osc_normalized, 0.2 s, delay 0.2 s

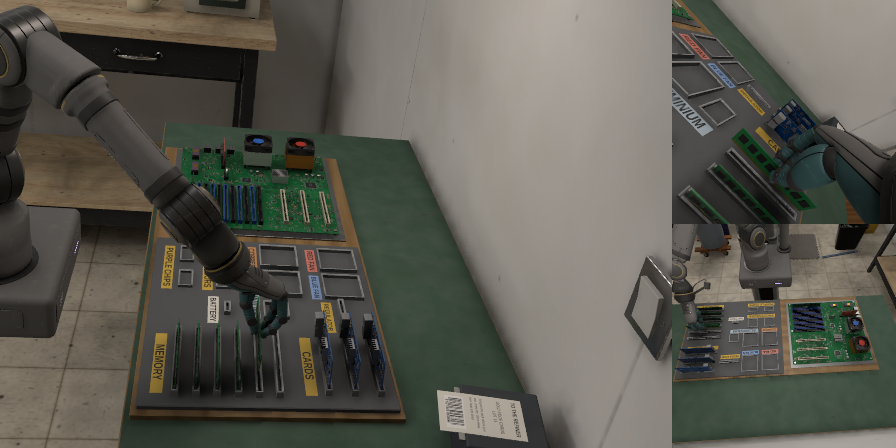R 481 -215 77, 0 1 -100, 100 0 0, 0, tips 13 34 105, 21 46 106, 5 46 106. Base. Camera 381 -1149 798, 17 85 -49, 98 -12 13

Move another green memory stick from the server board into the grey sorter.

[-0.001, 0.000, -0.005, 0.000, 0.000, 0.000, 1.00, 0.000, 0.000, 0.000, 0.000, 0.000, 0.000, 0.000, 0.000, 0.000, 0.000, 0.000, 0.000]
